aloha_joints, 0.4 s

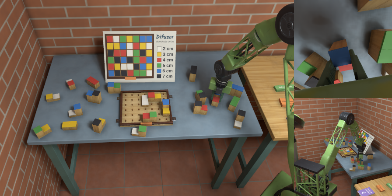R joints 18 28 125 -1 27 45, 646 -195 25, 0 -1 -100, -88 -47 0, 34. Torso joints 541. Base. Camera 219 709 1074, 49 -44 -75, -66 -75 1
[0.319, 0.491, 2.182, -0.014, 0.465, 0.778, 0.33, 0.541, 0.000, 0.000, 0.000]

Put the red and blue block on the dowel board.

[0.286, 0.399, 2.106, -0.002, 0.639, 0.651, 0.00, 0.541, 0.000, 0.000, 0.000]
